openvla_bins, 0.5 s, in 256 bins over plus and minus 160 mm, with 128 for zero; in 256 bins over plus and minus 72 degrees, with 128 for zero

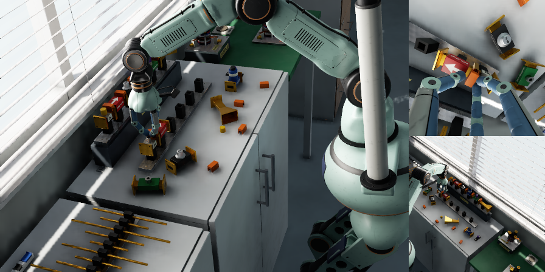R -160 -15 1595, 9 81 58, -36 57 -74, 17, tips 0 -33 147, 7 4 147, -8 4 147. Base. Camera 1002, -9 -81 -58

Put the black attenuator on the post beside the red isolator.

162 130 101 125 95 105 32 128 123 128 128 128 128 128 128 128 128 128 128
